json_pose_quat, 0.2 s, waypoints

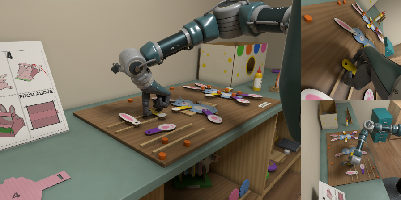R 564 -132 17, -5 -1 -100, 7 -100 1, 11, tips 18 28 107, 17 64 108, 6 44 67, -9 40 59, -21 39 54. Base. Camera 19 417 312, 69 -66 -30, -69 -72 1
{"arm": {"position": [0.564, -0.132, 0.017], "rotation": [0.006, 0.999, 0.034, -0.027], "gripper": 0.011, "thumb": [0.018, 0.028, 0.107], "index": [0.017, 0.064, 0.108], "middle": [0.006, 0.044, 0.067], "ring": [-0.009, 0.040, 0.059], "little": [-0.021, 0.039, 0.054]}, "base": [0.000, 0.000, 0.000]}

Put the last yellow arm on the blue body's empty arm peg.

{"arm": {"position": [0.564, -0.139, 0.026], "rotation": [0.006, 0.998, 0.055, -0.028], "gripper": 0.000, "thumb": [0.018, 0.033, 0.104], "index": [0.019, 0.057, 0.105], "middle": [0.006, 0.044, 0.065], "ring": [-0.010, 0.041, 0.058], "little": [-0.021, 0.040, 0.052]}}
